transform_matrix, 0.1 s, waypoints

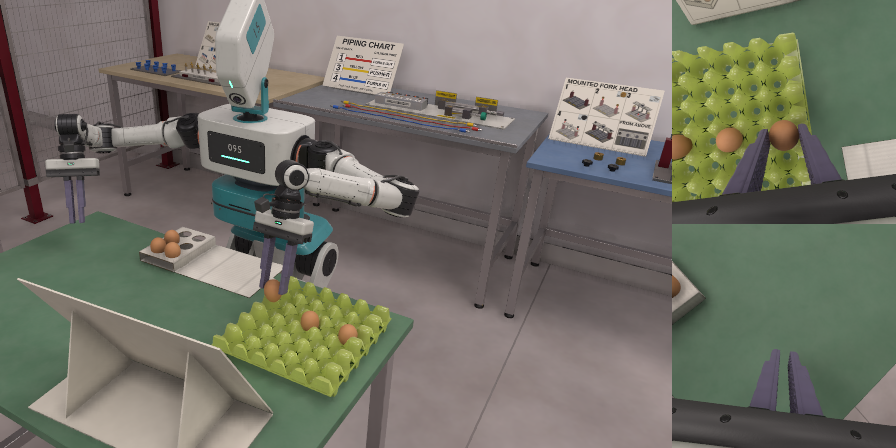R 475 -304 889, 30 25 -92, 65 -76 0, 13. L 480 356 896, 29 0 -96, 1 -100 0, 41. Base. Camera 1399 988 1613, -79 -41 -45, -48 88 4
right matrix: 0.703 0.646 0.297 0.475 0.596 -0.763 0.250 -0.304 0.388 0.001 -0.922 0.889; gripper: 0.013
left matrix: 0.956 0.006 0.293 0.480 0.006 -1.000 0.001 0.356 0.293 0.001 -0.956 0.896; gripper: 0.041
base: 0.000 0.000 0.000

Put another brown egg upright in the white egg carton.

right matrix: 0.702 0.648 0.296 0.475 0.598 -0.762 0.249 -0.304 0.387 0.003 -0.922 0.890
left matrix: 0.935 -0.203 0.290 0.449 -0.195 -0.979 -0.059 0.263 0.296 -0.001 -0.955 0.921; gripper: 0.037
